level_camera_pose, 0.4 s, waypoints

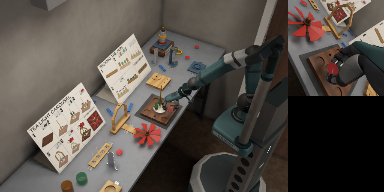R 174 1391 1317, -2 100 1, -99 -2 11, 31, tips 15 25 124, 24 71 125, 6 71 125. Base. Camera 1477, 1 70 72, 100 -1 0
R543848579498600501401498511031t500500500i500500500m500500500 B500500500

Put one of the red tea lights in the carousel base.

R535857573498600500400498505017t500509498i499496499m500495499
